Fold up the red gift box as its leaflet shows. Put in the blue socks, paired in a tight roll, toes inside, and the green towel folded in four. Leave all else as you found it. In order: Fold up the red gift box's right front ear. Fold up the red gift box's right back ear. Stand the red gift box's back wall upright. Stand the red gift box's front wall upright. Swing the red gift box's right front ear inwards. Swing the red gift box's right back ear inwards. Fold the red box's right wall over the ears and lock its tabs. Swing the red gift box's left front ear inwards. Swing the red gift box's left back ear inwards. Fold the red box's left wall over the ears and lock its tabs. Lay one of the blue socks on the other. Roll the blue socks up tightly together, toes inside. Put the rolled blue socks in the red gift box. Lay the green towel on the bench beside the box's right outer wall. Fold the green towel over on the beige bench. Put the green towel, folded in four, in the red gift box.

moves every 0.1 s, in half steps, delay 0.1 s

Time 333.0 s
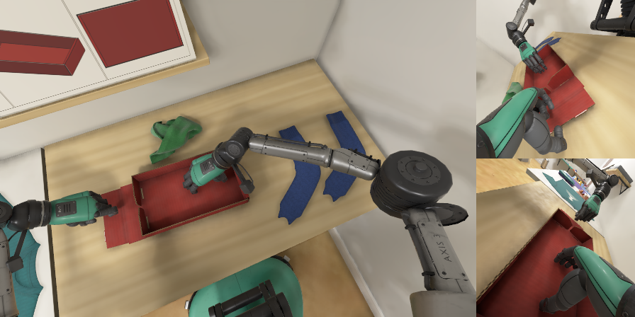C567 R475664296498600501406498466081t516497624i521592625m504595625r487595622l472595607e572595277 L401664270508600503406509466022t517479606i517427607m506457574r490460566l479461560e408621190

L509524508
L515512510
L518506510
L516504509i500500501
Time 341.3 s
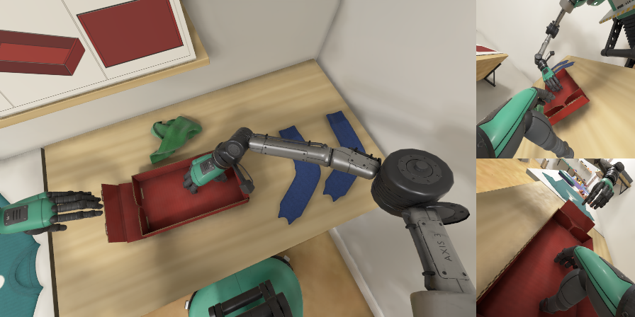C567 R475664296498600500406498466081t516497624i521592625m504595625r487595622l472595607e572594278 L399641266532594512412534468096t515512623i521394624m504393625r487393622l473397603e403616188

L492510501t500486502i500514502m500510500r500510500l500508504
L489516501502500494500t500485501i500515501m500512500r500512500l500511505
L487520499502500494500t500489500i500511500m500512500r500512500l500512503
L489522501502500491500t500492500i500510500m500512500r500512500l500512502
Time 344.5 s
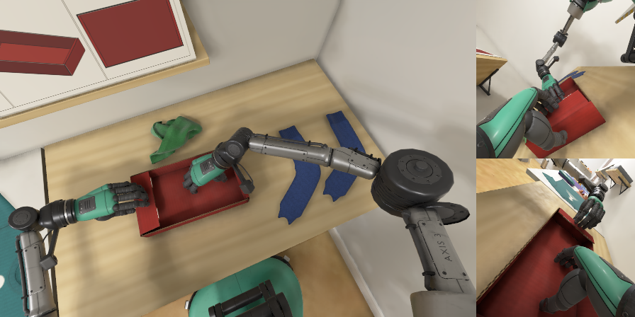C567 R475664296498600500406498466081t516497624i521592625m504595625r487595622l472595607e571594278 L428654277552583519421555472047t515484624i521422625m504423625r487422622l473420609e417629191

hold
L499506504
hold
L499506504497500503500t500497500i500503500m500499501r500503500l500503500
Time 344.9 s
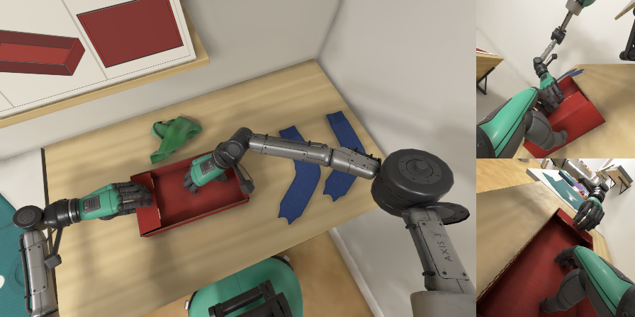C567 R475664296498600500406498466081t516497624i521592625m504595625r487595622l472595607e571594278 L429655277550584519420554472047t515484624i521422625m504423625r487422622l473420609e417629190

L500510506494500513500t500495500i500505500r500505500l500505500
L503514505490500526500i500505500r500505500l500505500
L505516507488500532500t500496500i501500500r500505500l500505500
L503520505488500532500t500494499i500504499m500503499l500503500
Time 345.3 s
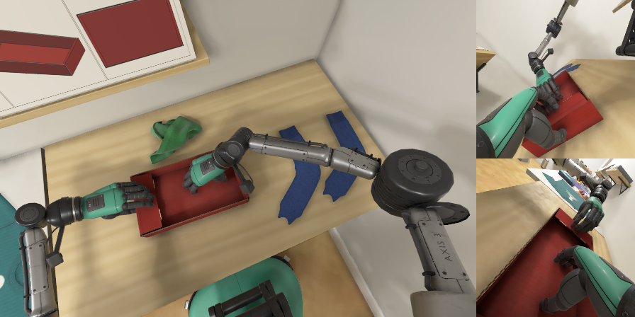C567 R475664296498600501406498466081t515497624i521592625m504595625r487595622l472595607e572594278 L429656277540591515415543469042t515480624i521425626m504421626r487427622l472425609e417629190

L500520506491500529500
L500520506490500526500t500495499i500505499m500503499l500501500
L499516504490500523500m500502500r500501500l500501500
L499514504490500523500i500504500r500502500
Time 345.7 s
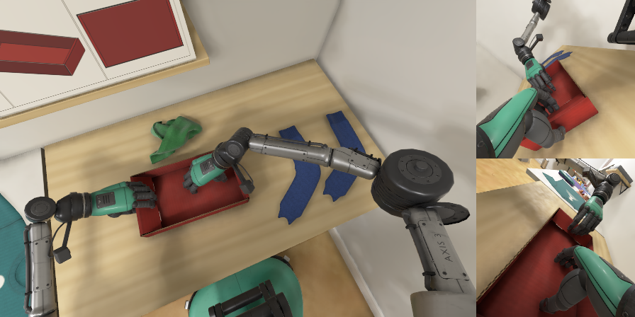C567 R475664296498600501406498466081t515497624i521592625m504595625r487595622l472595607e571594278 L429659277521597508408523467035t515476623i521428624m504425625r487429622l472427609e415628190

L496514505493500520500t501497500m500501500r500501500l500501500
L495512503494500516500m500501500r500501500l500502500
L493512502496500507500
L492510501498500499500
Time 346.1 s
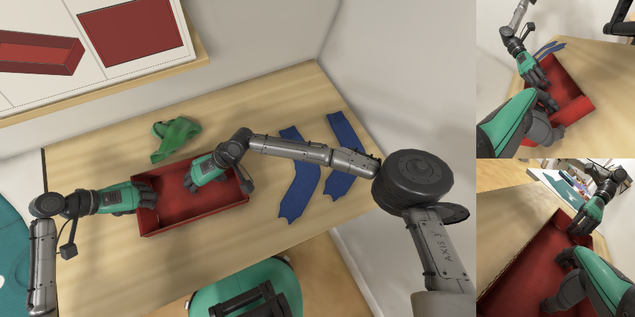C567 R475664296498600501406498466081t515497624i521592625m504595625r487595622l472595607e571594278 L429661277509600504406509466031t516474623i521430625m504426625r488430622l472429609e414627191

L489510501502500491500t500499500r500501500
L489508501503500487500
L489506501503500487500t500497500i500504500m500502500l500502500
L489506501503500487500t500498500
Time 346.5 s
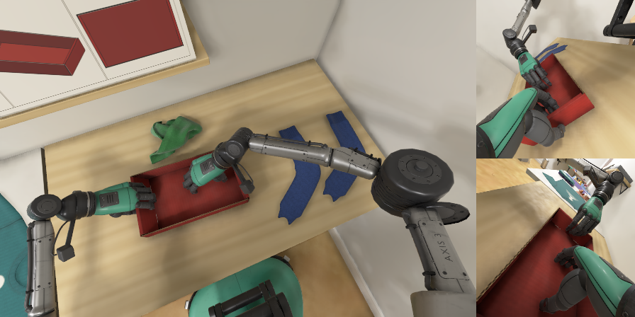C567 R475664296498600501406498466081t515497624i521592625m504595625r487595622l472595607e571594278 L428661277515599506407516466030t516473623i521429625m504426625r487430622l472430609e414627190

L489506501504500490500t500498500m500502500
L490504502501500493500t500498500i500506499m500503500l500502500
Lt500497499i500507499
L495504503500500497500t500496499i500508499m500503500
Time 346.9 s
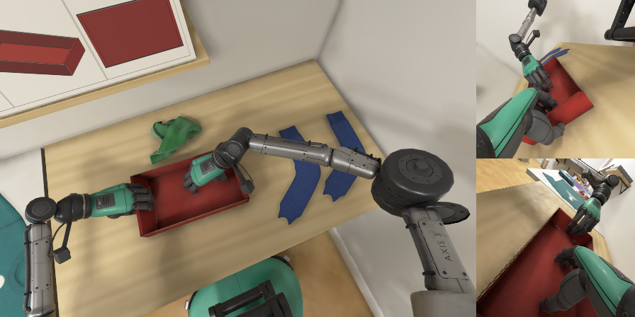C567 R475664296498600501406498466081t515498624i521592625m504595625r487595622l472595607e571594278 L427661277520598508408522467026t516470623i521429625m504428625r487430622l472432609e414628190

Lt500495499i500508499m500503500l500501500
Lt500495499i499509498m500504499r500502499
R497502503500500500500 L497504503t500494499i499509498m500504499l501502500
Lt500493498i500510498m500504499
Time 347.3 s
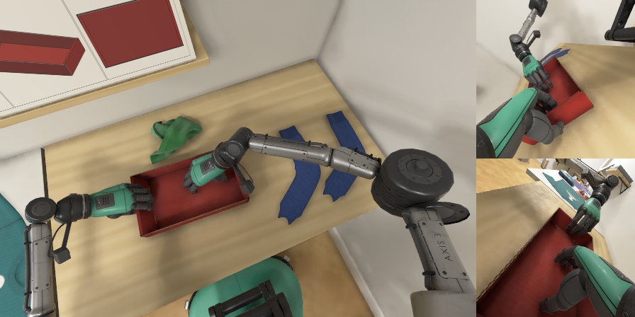C567 R475664296498600501406498466081t515498624i521592625m503595625r487595622l472595607e571594278 L427662277521597508408522467020t516467623i521432625m504431625r487431621l472433609e414628190

Lt500492498m500504499l500502500
R500504500 L499500502t501490497i500510498
Lt501489497m500504499r500501500
Rt500503500i500499500 Lt501487496i499511497l501502500
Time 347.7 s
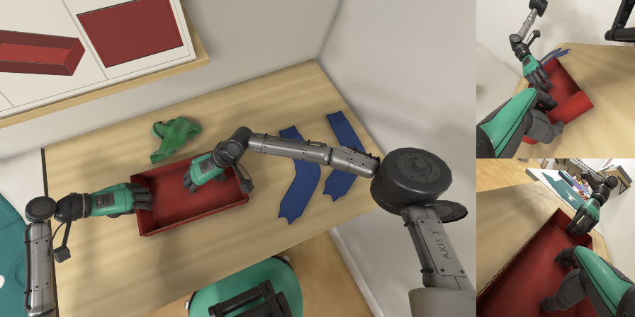C567 R474664296497600501406498466080t515499625i521594625m504594625r487595622l472595607e572594278 L427662277521597508408522467018t516466623i521433626m504432625r487432621l472435609e414628190

Rt500506500i500498500m501499500 Lt501486496i499512497m500505499
Lt501485495i499513497r500501500
Rt500504500 L500502500t501483494i499514496m500506498
Rt500502500m500499500 Lt501481493r500501500
Rt500501500i500501500 Li499515495m500506498r500502500
Rt500500501 Lt502479492
L500504500
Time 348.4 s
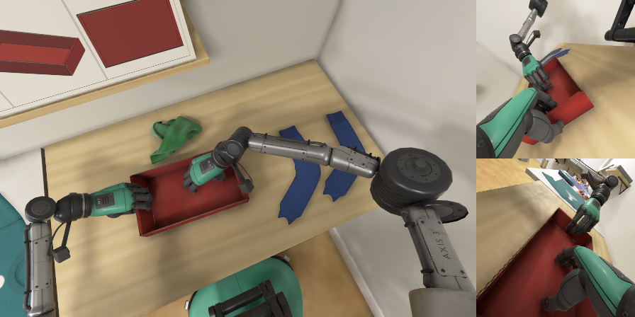C567 R474664296497600501406498466077t515501624i521592625m504594625r487595622l472595607e572594278 L427662277521597508408523467017t516466623i521435626m504434625r487433621l473436610e414628190

Ri500501500 L500504500501500496500t502477491i500516495m500506498r500502500l500502499
L500504500501500493500
L497506500504500490500t503476490i500517495m500507498r500503499
Rt500505500i500498501m500499500 L497506500505500488500t503475489i499517494l500501500
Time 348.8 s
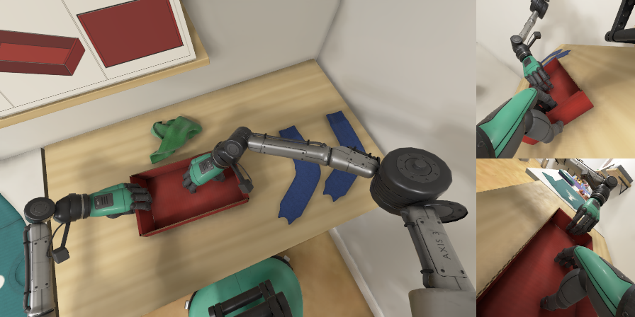C567 R474664296498600501406498466077t515501625i521593625m504593625r487595622l472595607e571594278 L427662277523597508409525467016t516465623i521435626m504434625r487434621l472437609e415628190

Rt500507500i500497501 L498504499504498490500t503474489i499518494
Rt500507500i500496500m500498500 L500504500t503474488i499519493m501508497
Ri500498500
Rt500503500i500499500m500499500 Lt503472487i499520493m501509497r501504499l501503499
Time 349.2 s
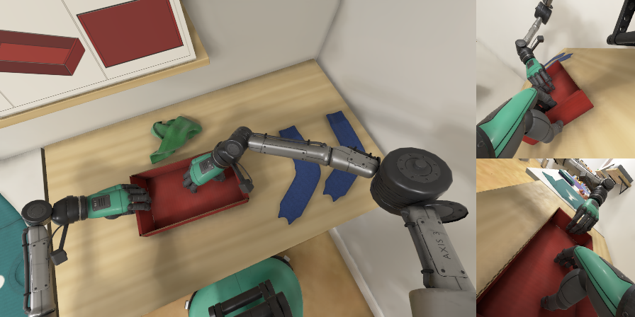C567 R474664296498600501406498466074t515503625i521590626m504593625r487595622l472595607e572594278 L426662277529595511410531468015t516464623i521435626m504434625r487434621l472435609e415628189

Rt500501500i500502500
Rm500501500 Lt504471486i499522492m500510496
Rt500499500i500503500 Lt504470485
hold
Rt500499500
Rt500499500
L502504501500500500500t503475489i500518494m500508497l500502500
L509500502496500510500t501490497i500507498m500503499r500501500l500501500
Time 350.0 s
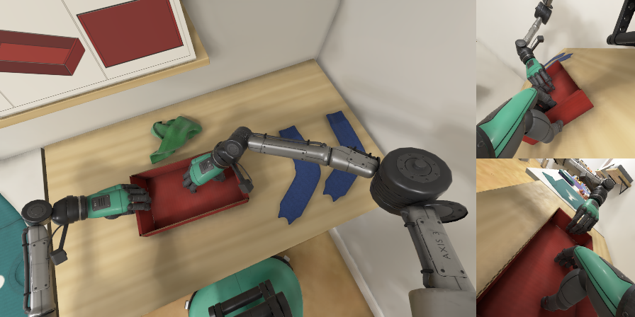C567 R474664296498600501406498466076t515502625i521593626m504592625r487595622l472595607e571594278 L426662277529595511410531468015t516464622i521435626m504434625r488434621l473435609e415628189

Rt500499500 L514498502492500522500t500501500i499500500m500499500r500499500l500499500
Rt500499500 L516500503489498530500t500501500i499499500r500498500l500498500
L513504503488498532500t500500499i500498500m500497500r500497500l500497500
L510506504491500529500t500499499i500497500m500497500r500497500l500497500
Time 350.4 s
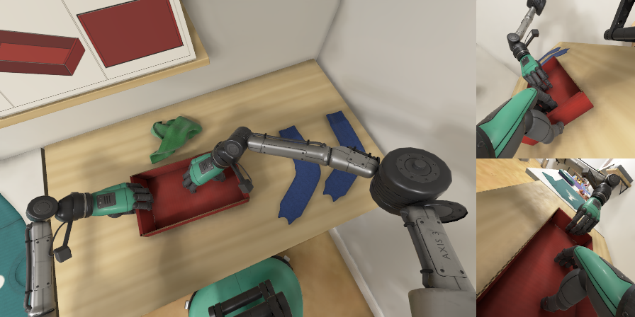C567 R474664296498600501406498466077t515501625i521593626m504592625r487595622l472595607e571594278 L428661277516598506407517467020t515468623i520433626m504433625r488433621l473434609e414627190

Ri500501500 L509506502492500522500t500499499m500497500l500497500
L506506502497500513500t501498499i500498500r500501500
Lt501497499
Lt501495499
